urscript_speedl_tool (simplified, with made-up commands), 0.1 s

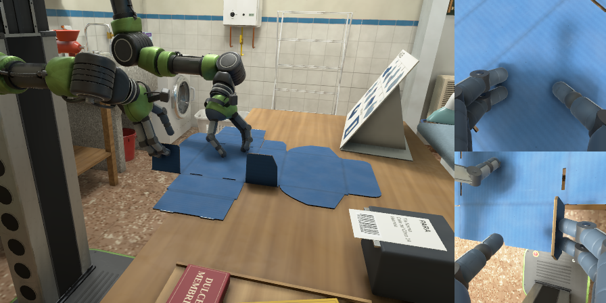R -143 273 751, 44 86 27, -10 35 -93, 61, tips 0 -39 146, 12 39 147, -12 39 147. L 26 323 836, 33 83 -45, -88 9 -47, 49, tips 0 34 145, 12 -33 147, -12 -33 147. Base. Camera 1206, 1 37 93, 100 -3 0

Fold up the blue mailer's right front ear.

right: speedl(in_tool([-0.037, -0.069, 0.081, -0.26, 0.00, 0.00]), a=5)
right: rq_move(134)
right: set_thumb([0.000, 0.000, 0.000])
right: set_index([0.000, 0.000, 0.000])
right: set_middle([0.000, 0.000, 0.000])
left: speedl(in_tool([0.000, 0.000, 0.000, 0.00, 0.00, 0.00]), a=5)
left: rq_move(142)
left: set_thumb([0.000, 0.000, 0.000])
left: set_index([0.000, 0.000, 0.000])
left: set_middle([0.000, -0.012, -0.004])
set_base([0.000, 0.000, 0.00])
